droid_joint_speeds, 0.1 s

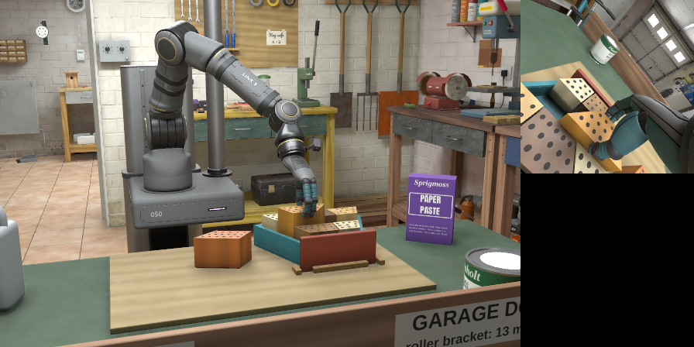R joints -1 27 45 111 -75 43 93, 456 254 957, 1 -3 -100, 100 2 1, 43, tips 13 12 105, 18 67 105, 3 68 106. Torso joints 569. Base. Camera 1537 -127 1286, -94 25 -21, 26 97 -1

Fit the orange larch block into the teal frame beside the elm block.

[-0.05, 0.05, -0.06, 0.02, -0.10, -0.02, 0.10, 0.65, 0.000, 0.000, 0.000, 0.000, 0.000, 0.000, 0.000, 0.000, 0.000, 0.000, 0.000, 0.000, 0.00]
